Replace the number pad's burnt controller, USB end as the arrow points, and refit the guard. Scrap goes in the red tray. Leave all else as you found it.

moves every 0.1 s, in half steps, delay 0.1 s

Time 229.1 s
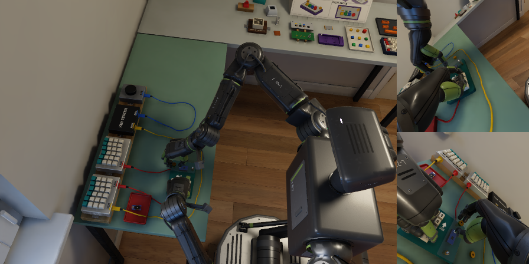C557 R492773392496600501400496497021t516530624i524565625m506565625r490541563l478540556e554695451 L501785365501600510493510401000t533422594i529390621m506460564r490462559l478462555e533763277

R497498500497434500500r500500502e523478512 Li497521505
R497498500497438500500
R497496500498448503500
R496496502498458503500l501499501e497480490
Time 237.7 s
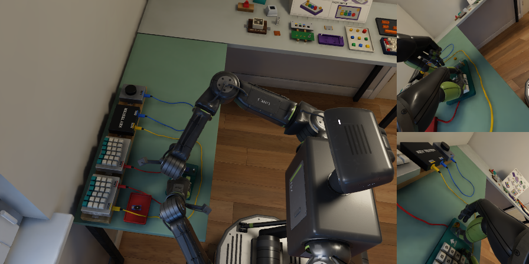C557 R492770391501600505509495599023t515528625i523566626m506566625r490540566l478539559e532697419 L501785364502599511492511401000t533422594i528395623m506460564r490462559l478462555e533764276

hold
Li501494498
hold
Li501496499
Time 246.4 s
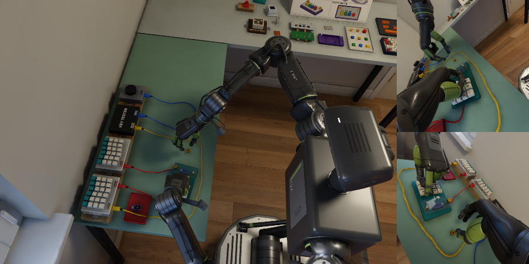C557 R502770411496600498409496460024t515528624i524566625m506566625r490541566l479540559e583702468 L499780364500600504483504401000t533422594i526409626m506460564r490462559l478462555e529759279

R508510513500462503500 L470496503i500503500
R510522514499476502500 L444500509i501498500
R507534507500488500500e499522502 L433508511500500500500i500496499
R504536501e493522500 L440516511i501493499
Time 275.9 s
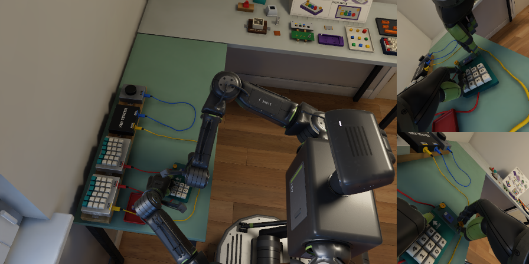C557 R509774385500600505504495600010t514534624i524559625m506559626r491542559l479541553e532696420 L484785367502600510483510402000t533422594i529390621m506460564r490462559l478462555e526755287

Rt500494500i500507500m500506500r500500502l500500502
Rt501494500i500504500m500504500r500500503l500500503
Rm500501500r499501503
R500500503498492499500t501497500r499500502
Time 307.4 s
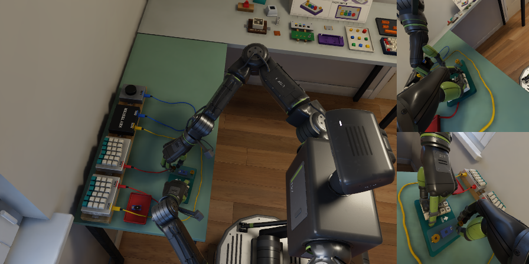C557 R491774390495600497409494459012t515534625i524560626m506561626r490540566l479539559e561701457 L498785361502600509480510403000t533422594i529389621m506460564r490462559l478462555e531762277

Rt501512495i499494497m500495497r500500497l501500497
R502502501501512498500t501514495i499492498m500493497 Li497514505
R502502501502546497500i499493498r500500497l501501497 L501528498485500504500
R500502500502578497500i498493498r500500497l501501497 Li497513504
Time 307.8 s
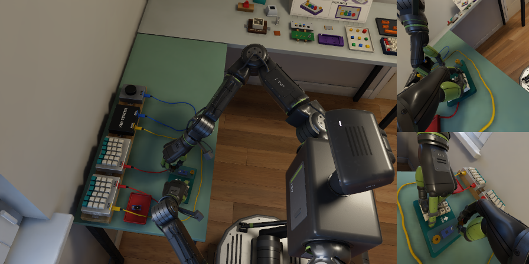C557 R491775390495600498406495466007t515538623i524559625m506560624r490540563l479539557e560702457 L498785361502600510479510403000t533422594i529389621m506460564r490462559l478462555e531762277

R500502500503594500500i498492497
R500502500503600500500t504511496m499493497r500500497l500500498
R498502503504604498500t506512496m499491497l500500498e426508425
R498502503504604498500t508512496i498494498r500501497l500500498 Li497514504
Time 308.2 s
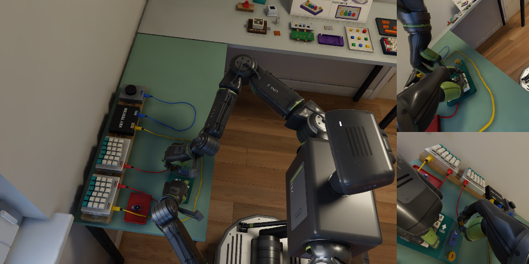C557 R491774389495600501406495534007t511538623i524557624m506561625r490540560l479540554e550706449 L498785361502600510479510403000t533422594i529388621m506460564r490462559l478462555e531762277

R498502503504604498500
R497502500504604498500t509513496m500496498r500501498l500501498e445516419 Li497515504
R499504502504604498500e451486411
R497502500503596500500t510513496i498491497m500499500r500501499e463460417 Li498516504
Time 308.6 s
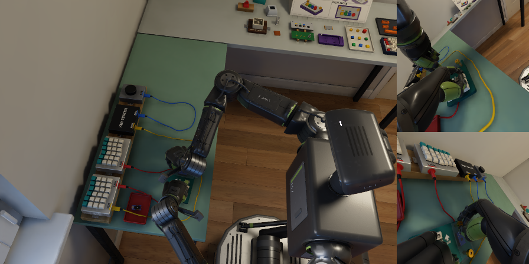C557 R491774389498600504457495590004t511538623i524559625m506555623r490541557l478541552e537709432 L498785361502600509479509403000t533422594i528389621m506460564r490462559l478462555e531762277

R496502502501560498500
R498502503501522498500t514512496r500502499l500501500e494488481
hold
Li497517505
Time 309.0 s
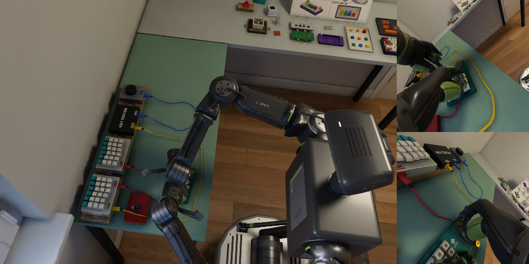C557 R491774388499600506491494599003t508539622i525559625m505557624r490543556l478542551e532703420 L498785361502600509479510403000t533422594i529389620m506460564r490462559l478462555e531762277

Rt512509498i498494498m500498499
R500502503498502499500t504503499i499498499m500499499 L502528497i497517505
Rt500499500i500501500m500501500
Rt500496500i500503500m500503500 Li497518506
Rt501494500i500506500m500506500r500499500
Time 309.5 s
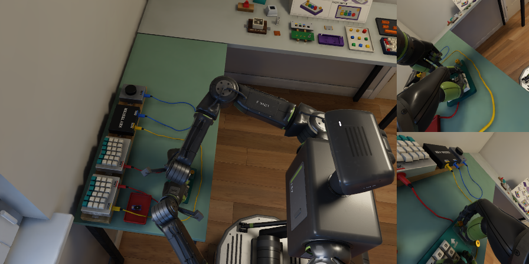C557 R491774388499600505492495600004t507539622i525559625m505557624r490543556l478542551e532704420 L498785361502600510479510403000t533422594i529389620m506460564r490462559l478462555e531762277

R499500502t505490502i499507500m500508501r500500503l500499501
Rt508488503i499505500m501505501r500499504l501497503 Li497518505
Rt510488503i499502500m501503501r500499504l501498506 Li497517505
Rt509490503r500498506l501498505
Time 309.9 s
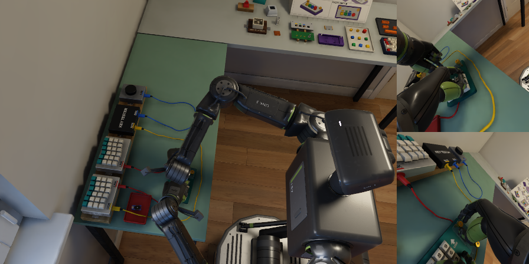C557 R491774389500600505492495600018t510533623i524566625m506565624r490542558l478541552e532703421 L498785361502600510479510403000t533422594i529390621m506460564r490462559l478462555e531762277

Rt508491502l500500502
Rr500499505l500500502
Rr500500502 Li498516504
Rr500500502
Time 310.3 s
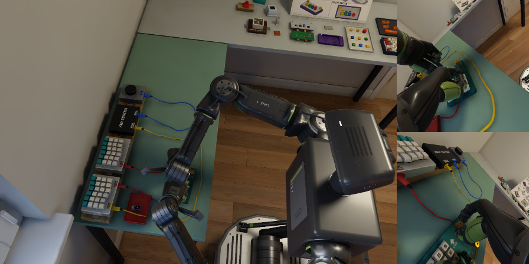C557 R491774389500600505493495600026t517526625i524566625m506565625r490540564l478539557e532703421 L498785361502600510479510403000t533422594i528390622m506460564r490462559l478462555e531762277

R499500502t502497501l500500502 L502522497
R499472502t501497501e503478500 L503484495485494504500i498517504
R500442507502496501500t499492500i500507500m500508500e510446503 L505448493485492504500
R504432535502486504500t497485499i500519500m500520500e527434531 L503446495490494503500i499513503
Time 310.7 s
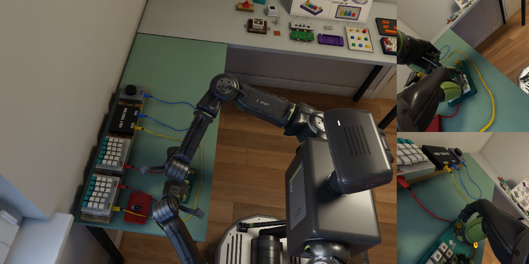C557 R490770389500600505492495600029t519522625i524566625m506566625r490540566l478539559e532702421 L498783361502600506482506402000t533422594i527399624m506460564r490462559l478462555e530761277

R514440567503474507500t497483499i500522500m500522500 L506464495i500504501
R516452588503468510500m500516500 L507468487498500503500i501493499
R516462598505464511500t498494500 L504456473500500507500i502488497
R513468598505464511500t499498500e581482593 L508454451500502517500i501489497
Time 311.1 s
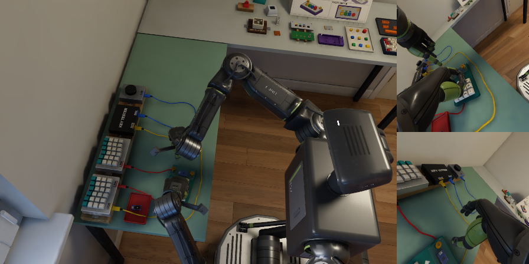C557 R492758404493600507473492596068t516506624i524589625m507588625r490540566l478539560e541690434 L499774358499600504483503401000t533422594i527402625m506460564r490462559l478462555e528757276

R515468596506464509500e592488591 L514460429500504527500i501490497
R514466594507464510500e602502588 L518462417502504531500
R515468589505466511500e607522581 L518464417502504531500
R512476573504472508500e593538566 L518464420502504531500
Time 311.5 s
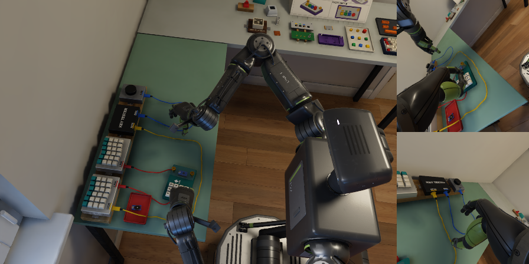C557 R495752426484598508449484585070t515504625i524589625m507589625r490540566l478539560e562688454 L501765343479598505481501402000t533422594i529390622m506460564r490462559l478462554e530756263

R509482553504480508500 L516466426503504530500
R503490527502490504500 L511474439501502523500
L509482457501502516500
L505490476
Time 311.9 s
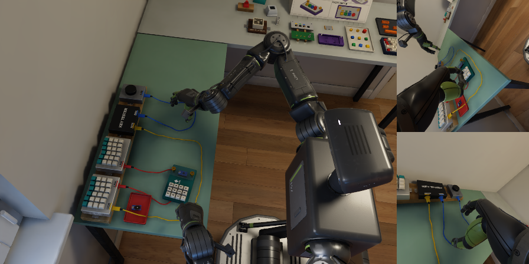C557 R496749436479597508440481577070t515504625i524589625m507589625r490540566l478539560e577694464 L503758329460591507479498402000t533422594i529390622m506460564r490462559l478462555e536755247

hold
hold
R504498501
hold
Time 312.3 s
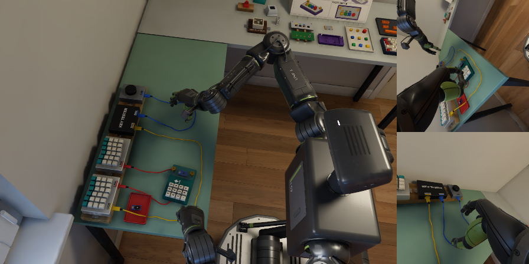C557 R496749436479598508440481578070t515504625i524589625m507589625r490540566l478539560e577694464 L503757328459591508478498402000t533422594i529390622m506460564r490462559l478462555e538754244

hold
hold
hold
hold
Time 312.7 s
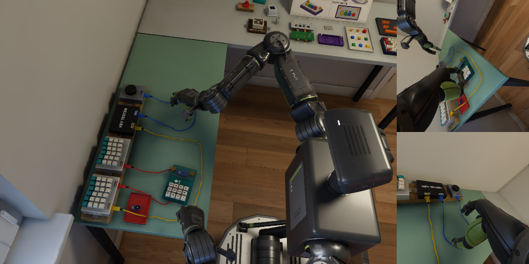C557 R496749436479597508440481578070t515504625i524589625m507589625r490540566l478539560e577694464 L503757328459591508478498402000t533422594i529390622m506460564r490462559l478462555e537754244

hold
hold
hold
hold
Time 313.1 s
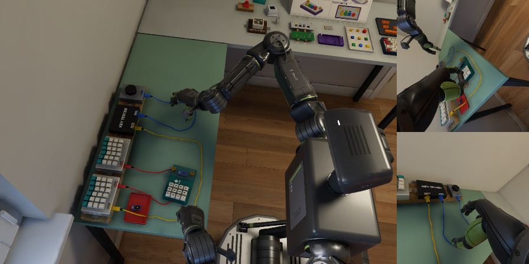C557 R496749436479597508440481578070t515504625i524589625m507589625r490540566l478539560e577694464 L503757328459591508478498402000t533422594i529390622m506460564r490462559l478462555e537754244

done
